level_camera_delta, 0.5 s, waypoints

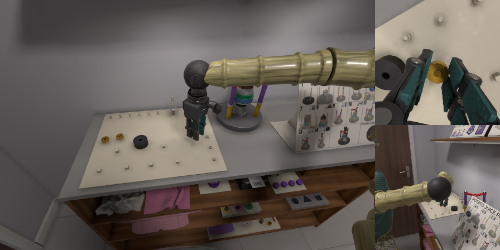R 31 455 480, 0 100 -1, -58 -1 -82, 26. Base. Head -3 41. Camera 526, 0 66 75, 100 0 0

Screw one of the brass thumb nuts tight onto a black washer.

R578351595500433501488 B500500500
